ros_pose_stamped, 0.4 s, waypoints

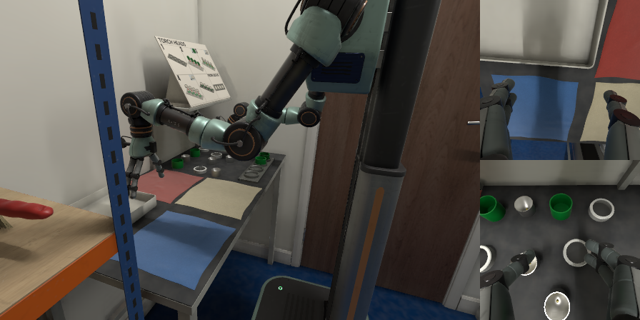R 573 -357 828, 58 1 -82, 4 -100 1, 74, tips 0 -46 145, 12 45 146, -12 45 147. L 544 237 875, 0 0 -100, 0 -100 0, 126, tips 0 75 145, 12 -74 147, -12 -74 147. Base. Camera 58 830 1216, 29 -89 -34, -95 -32 3
right_pose: {position: {x: 0.5734, y: -0.3566, z: 0.8283}, orientation: {x: -0.953, y: -0.018, z: -0.303, w: 0.002}}
right_gripper: {position: 0.0740}
right_thumb: {thumb_x: 0.0000, thumb_y: -0.0463, thumb_z: 0.1453}
right_index: {index_x: 0.0115, index_y: 0.0449, index_z: 0.1464}
right_middle: {middle_x: -0.0115, middle_y: 0.0447, middle_z: 0.1469}
left_pose: {position: {x: 0.5443, y: 0.2375, z: 0.8752}, orientation: {x: -1.000, y: 0.000, z: 0.001, w: 0.001}}
left_gripper: {position: 0.1261}
left_thumb: {thumb_x: 0.0000, thumb_y: 0.0752, thumb_z: 0.1454}
left_index: {index_x: 0.0115, index_y: -0.0741, index_z: 0.1465}
left_middle: {middle_x: -0.0115, middle_y: -0.0741, middle_z: 0.1465}
base: {forward: 0.0000, left: 0.0000, turn_left: 0.000}

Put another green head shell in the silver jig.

right_pose: {position: {x: 0.6942, y: -0.3580, z: 0.7784}, orientation: {x: -0.947, y: 0.016, z: -0.321, w: -0.004}}
right_gripper: {position: 0.0746}
right_thumb: {thumb_x: 0.0000, thumb_y: -0.0466, thumb_z: 0.1453}
right_index: {index_x: 0.0115, index_y: 0.0455, index_z: 0.1463}
right_middle: {middle_x: -0.0115, middle_y: 0.0450, middle_z: 0.1469}
left_pose: {position: {x: 0.5444, y: 0.2374, z: 0.8752}, orientation: {x: -1.000, y: 0.000, z: 0.001, w: 0.000}}
